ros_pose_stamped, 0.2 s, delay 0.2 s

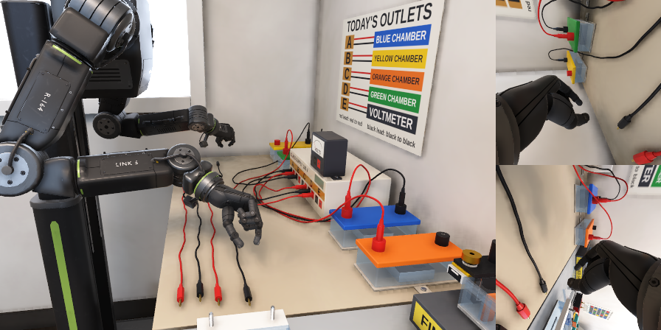R 323 -359 79, 12 -76 -65, 99 11 5, 9, tips 13 24 104, 13 55 105, 6 37 62, -8 34 55, -18 33 50. L 349 358 88, 3 71 -71, -100 -4 -9, 9, tips 13 -24 104, 13 -55 105, 6 -36 62, -8 -33 56, -18 -33 50. Base. Camera 234 -935 410, 15 94 -30, 99 -15 0
right_pose: {position: {x: 0.3234, y: -0.3590, z: 0.0791}, orientation: {x: 0.611, y: 0.671, z: -0.265, w: 0.328}}
right_gripper: {position: 0.0088}
right_thumb: {thumb_x: 0.0129, thumb_y: 0.0244, thumb_z: 0.1040}
right_index: {index_x: 0.0129, index_y: 0.0550, index_z: 0.1051}
right_middle: {middle_x: 0.0056, middle_y: 0.0365, middle_z: 0.0622}
right_ring: {ring_x: -0.0083, ring_y: 0.0335, ring_z: 0.0551}
right_little: {little_x: -0.0178, little_y: 0.0329, little_z: 0.0499}
left_pose: {position: {x: 0.3488, y: 0.3582, z: 0.0883}, orientation: {x: -0.678, y: 0.628, z: 0.247, w: 0.292}}
left_gripper: {position: 0.0087}
left_thumb: {thumb_x: 0.0127, thumb_y: -0.0241, thumb_z: 0.1042}
left_index: {index_x: 0.0129, index_y: -0.0546, index_z: 0.1052}
left_middle: {middle_x: 0.0057, middle_y: -0.0361, middle_z: 0.0625}
left_ring: {ring_x: -0.0082, ring_y: -0.0335, ring_z: 0.0558}
left_little: {little_x: -0.0181, little_y: -0.0330, little_z: 0.0500}
base: {forward: 0.0000, left: 0.0000, turn_left: 0.000}

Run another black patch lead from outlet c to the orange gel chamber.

right_pose: {position: {x: 0.3132, y: -0.3966, z: 0.0505}, orientation: {x: 0.650, y: 0.633, z: -0.283, w: 0.310}}
right_gripper: {position: 0.0089}
right_thumb: {thumb_x: 0.0127, thumb_y: 0.0243, thumb_z: 0.1040}
right_index: {index_x: 0.0120, index_y: 0.0552, index_z: 0.1048}
right_middle: {middle_x: 0.0055, middle_y: 0.0367, middle_z: 0.0618}
right_ring: {ring_x: -0.0083, ring_y: 0.0339, ring_z: 0.0544}
right_little: {little_x: -0.0176, little_y: 0.0329, little_z: 0.0500}
left_pose: {position: {x: 0.3187, y: 0.3578, z: 0.0540}, orientation: {x: -0.653, y: 0.628, z: 0.290, w: 0.308}}
left_gripper: {position: 0.0085}
left_thumb: {thumb_x: 0.0125, thumb_y: -0.0239, thumb_z: 0.1042}
left_index: {index_x: 0.0128, index_y: -0.0544, index_z: 0.1051}
left_middle: {middle_x: 0.0057, middle_y: -0.0362, middle_z: 0.0626}
left_little: {little_x: -0.0180, little_y: -0.0330, little_z: 0.0501}
base: {forward: 0.0001, left: 0.0000, turn_left: 0.000}
